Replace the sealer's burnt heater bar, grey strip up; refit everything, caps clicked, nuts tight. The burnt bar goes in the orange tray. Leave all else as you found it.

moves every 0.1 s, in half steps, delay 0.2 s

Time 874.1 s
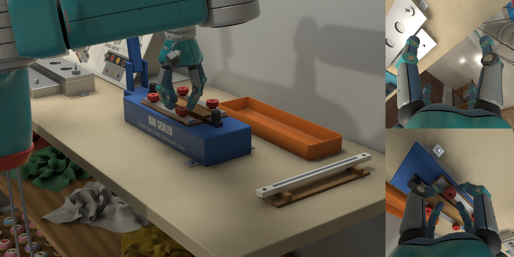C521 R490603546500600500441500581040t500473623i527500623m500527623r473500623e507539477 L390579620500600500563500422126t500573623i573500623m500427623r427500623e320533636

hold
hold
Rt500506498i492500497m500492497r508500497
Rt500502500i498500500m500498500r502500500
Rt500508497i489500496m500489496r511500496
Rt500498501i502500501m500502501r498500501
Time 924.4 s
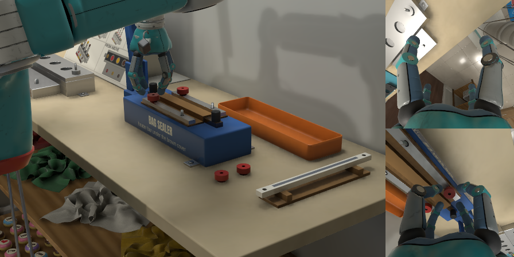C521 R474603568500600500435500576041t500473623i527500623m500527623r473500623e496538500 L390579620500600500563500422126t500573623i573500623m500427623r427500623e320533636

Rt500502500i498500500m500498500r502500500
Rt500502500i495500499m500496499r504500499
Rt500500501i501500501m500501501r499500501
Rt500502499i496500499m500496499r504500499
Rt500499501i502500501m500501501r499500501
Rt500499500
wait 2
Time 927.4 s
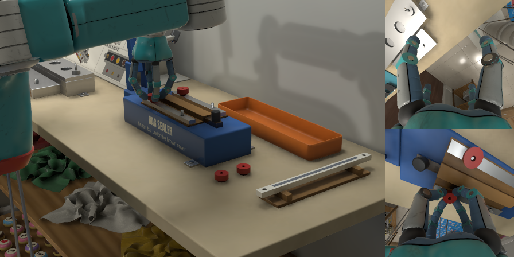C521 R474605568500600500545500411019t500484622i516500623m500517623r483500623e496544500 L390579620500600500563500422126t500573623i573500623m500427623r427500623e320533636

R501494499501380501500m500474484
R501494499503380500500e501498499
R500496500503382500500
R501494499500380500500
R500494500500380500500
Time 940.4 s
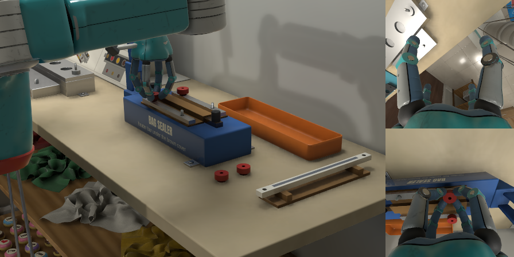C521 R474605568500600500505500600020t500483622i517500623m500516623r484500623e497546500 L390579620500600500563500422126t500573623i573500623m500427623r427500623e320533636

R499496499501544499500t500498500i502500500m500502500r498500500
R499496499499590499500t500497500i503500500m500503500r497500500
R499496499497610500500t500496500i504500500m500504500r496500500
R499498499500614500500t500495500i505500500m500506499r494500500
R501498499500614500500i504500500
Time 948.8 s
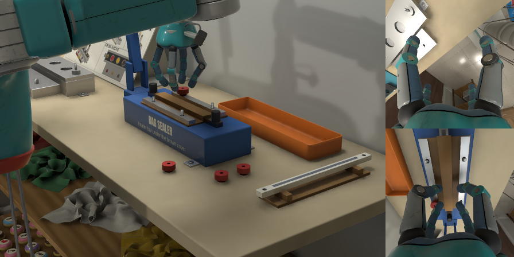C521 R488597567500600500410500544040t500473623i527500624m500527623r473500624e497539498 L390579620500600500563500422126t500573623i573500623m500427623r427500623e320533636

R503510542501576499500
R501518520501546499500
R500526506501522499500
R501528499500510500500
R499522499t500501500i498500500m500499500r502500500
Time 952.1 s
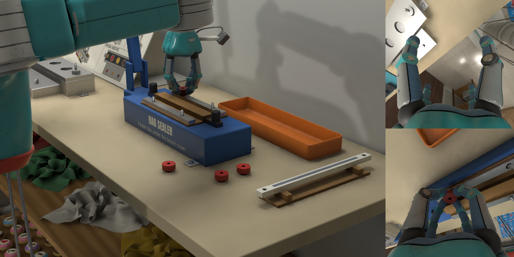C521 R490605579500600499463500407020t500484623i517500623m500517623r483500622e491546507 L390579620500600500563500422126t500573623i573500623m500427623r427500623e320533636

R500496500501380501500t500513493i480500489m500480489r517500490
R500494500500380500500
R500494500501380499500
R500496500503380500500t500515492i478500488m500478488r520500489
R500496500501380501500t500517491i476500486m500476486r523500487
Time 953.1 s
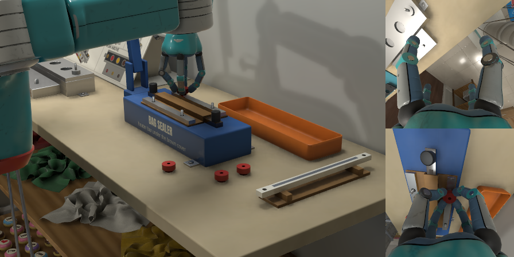C521 R490605579500600500597500525019t500484623i516500623m500516623r483500622e491547507 L390579620500600500563500422126t500573623i573500623m500427623r427500623e320533636

R500494500500380500500
R500494500500378500500t500517491i476500486m500476486r522500487
R500494500501386499500t500514493i480500489m500481489r518500490
R500494500501430499500t500505498i493500497m500493497r507500497
R499496499500482500500t500499500i501500500m500501500r499500500
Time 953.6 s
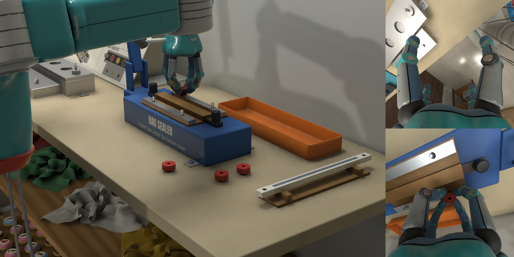C521 R490605579500600500532500595019t500483623i516500623m500516623r484500622e492548507 L390579620500600500563500422126t500573623i573500623m500427623r427500623e320533636

R499496499500546500500t500498500i502500500m500502500r498500500
R499496499500596500500t500497500i503500500m500503500r497500500
R499496499500616500500t500496499i503500499m500504499r496500499
R499498499500622500500t500494499i506500499m500506500r494500500
R499498499499620501500i505500500
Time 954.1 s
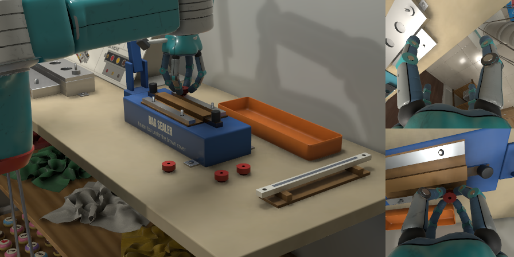C521 R490605579500600500555500583025t500480623i520500623m500519623r481500622e492547506 L390579620500600500563500422126t500573623i573500623m500427623r427500623e320533636

R499498499499620501500t500497500r497500501
R499498499499620499500
R499496499499622499500
R499496499500620500500
R499498499500620500500
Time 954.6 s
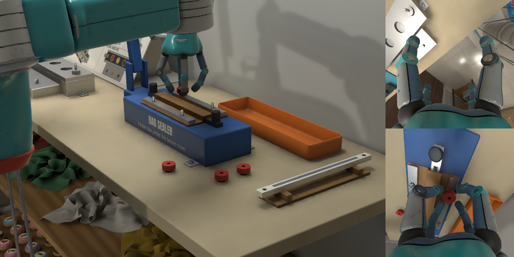C521 R490605579501600500599499488036t500475623i525500623m500524623r476500623e491547507 L390579620500600500563500422126t500573623i573500623m500427623r427500623e320533636

R499498499500620500500
R499496499500620500500
R499496499499622501500
R500496500499622501500
R500498500499620499500
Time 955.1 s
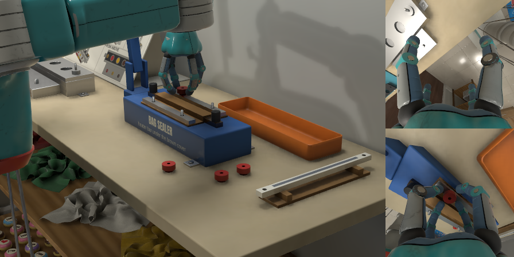C521 R490605579500600500533500406036t500475623i525500623m500524623r476500623e492546507 L390579620500600500563500422126t500573623i573500623m500427623r427500623e320533636

R499496499499622499500
R497496497500620500500
R499498499500622500500
R499498499497620500500
R499498499497620500500
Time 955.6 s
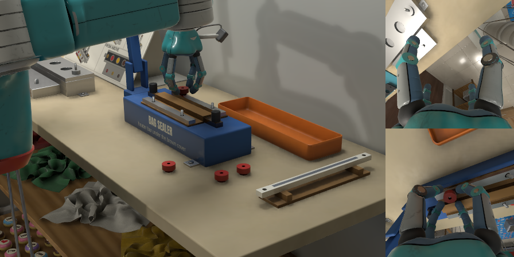C521 R490604579500600500430500428036t500475623i525500623m500524623r476500623e491545507 L390579620500600500563500422126t500573623i573500623m500427623r427500623e320533636

R499496499500622500500
R500496500500622500500
R499496499499620499500
R497498500499622499500t500503500i496500500m500496500r504500500
R499498499500622500500t500504500i495500500m500495500
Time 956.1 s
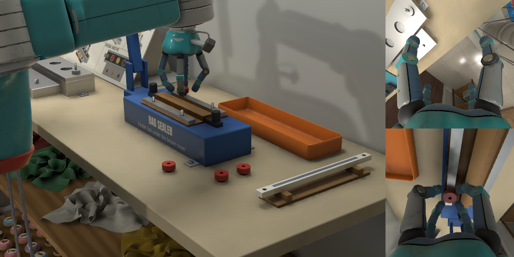C521 R490605579500600500409500541036t500475623i525500623m500524623r476500623e491544507 L390579620500600500563500422126t500573623i573500623m500427623r427500623e320533636

R499496499500614500500i495500500m500495500r505500500
R499496499500570500500t500504500i495500500m500495500r505500500
R499498499500526500500t500504500i495500500m500495500r505500500
Rt500504500i495500500m500495500r505500500
Rt500504501i499500500m500495500r501500500
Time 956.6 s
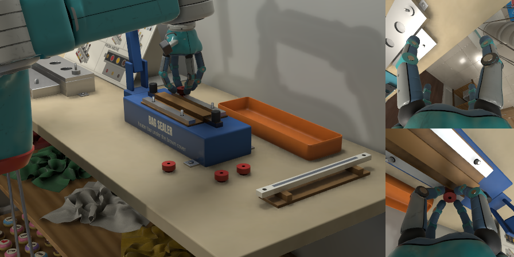C521 R490604579500600500462500593026t500480623i519500623m500519623r481500623e491543507 L390579620500600500563500422126t500573623i573500623m500427623r427500623e320533636

R499498499500492500500t500503499i493500497m500493497r506500497
R499498499500452500500t500509495i484500491m500484491r515500492
R499498499500406500500t500513492i479500488m500479487r521500488
R500498497500382500500t500511494i482500490m500482490r518500491
R501496499500378500500t500509495i484500492m500484491r516500492
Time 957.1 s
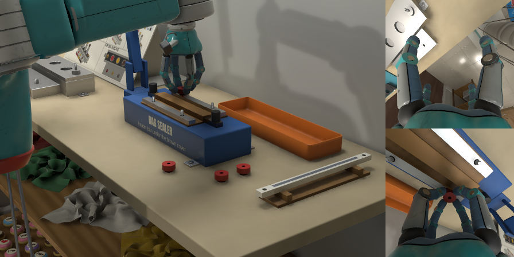C521 R490605579500600500442500582020t500482623i517500623m500516623r483500623e491543507 L390579620500600500563500422126t500573623i573500623m500427623r427500623e320533636

R501496499503380500500i485500493m500485492r515500493
R501496499503380500500t500508496r514500493
R501496499501380499500i486500494m500486493
R500496500501378499500r513500494
R500496500500378500500t500507497m500486493
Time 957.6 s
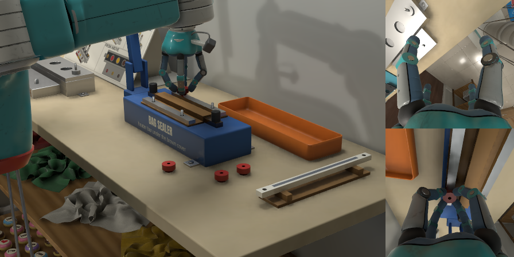C521 R490605579500600500401500484020t500483622i517500623m500516623r483500623e491545507 L390579620500600500563500422126t500573623i573500623m500427623r427500623e320533636

R500496500500380500500
R500496500503380500500
R500496500503378500500
R500496500503380500500
R500496500500378500500
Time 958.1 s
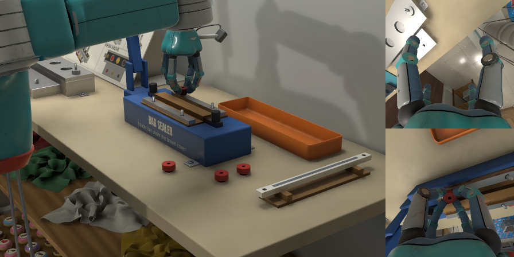C521 R490605578500600500481500402021t500482622i517500623m500516623r483500623e491546507 L390579620500600500563500422126t500573623i573500623m500427623r427500623e320533636

R500496500500378500500
R499496501501378501500
R500496500503378500500i487500494m500487494r513500494
R500496500503380500500
R497496500500380500500
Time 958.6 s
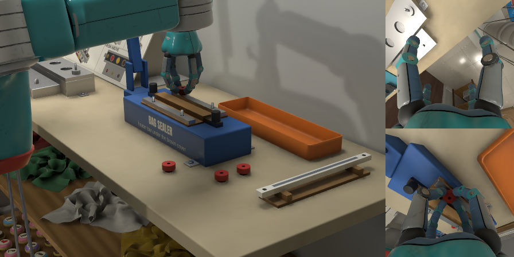C521 R490604579500600500580500440021t500482622i517500623m500516623r483500623e492546507 L390579620500600500563500422126t500573623i573500623m500427623r427500623e320533636

R497496500500378500500
R499496499501380501500
R499496499501378501500
R499496499500378500500
R499496499501380499500
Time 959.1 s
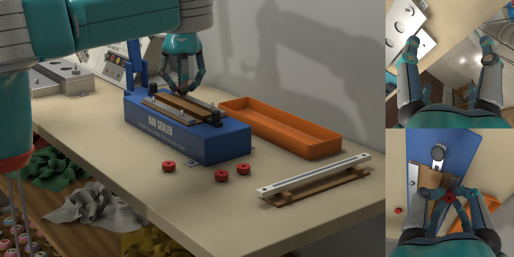C521 R490604579500600500589500546021t500482622i517500623m500516623r483500623e492547506 L390579620500600500563500422126t500573623i573500623m500427623r427500623e320533636

R499496499503380500500
R499496499501386501500t500506498i490500496m500490496r510500496
R499496499500428500500t500502499i497500499m500497499r503500499
R499496499499482499500t500499500i501500500m500501500r499500500
R499496499499546499500t500498500i502500500m500502500r498500500
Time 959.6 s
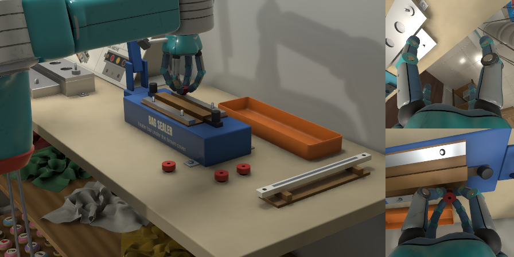C521 R490604579500600500516500599021t500482623i517500623m500517623r483500623e492547506 L390579620500600500563500422126t500573623i573500623m500427623r427500623e320533636

R499498499500596500500t500497500i503500500m500503500r497500500
R499498499500616500500t500496500i504500500m500504500r496500500
R500498497500620500500t500495500i506500500m500506500r494500500
R499496499500622500500t500497500r496500500
R499496499500622500500r497500500
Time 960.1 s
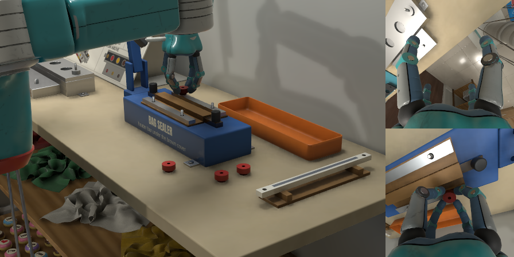C521 R490604579500600500572500570029t500478623i521500624m500520623r479500623e492547506 L390579620500600500563500422126t500573623i573500623m500427623r427500623e320533636

R499496499499622501500
R499496499499622501500
R499498499499620499500
R499498499499620499500
R499496499500620500500
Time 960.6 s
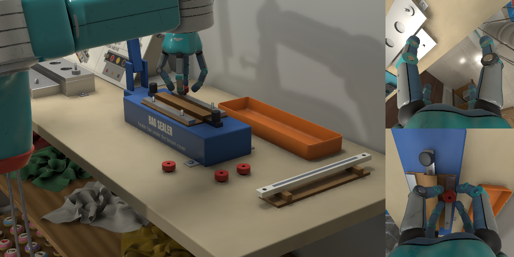C521 R490604579500600500594500466035t500476623i525500624m500524623r475500623e492546507 L390579620500600500563500422126t500573623i573500623m500427623r427500623e320533636

R500496500500622500500
R500496500500622500500
R497498500500622500500
R499498499497622500500
R499498499497620500500
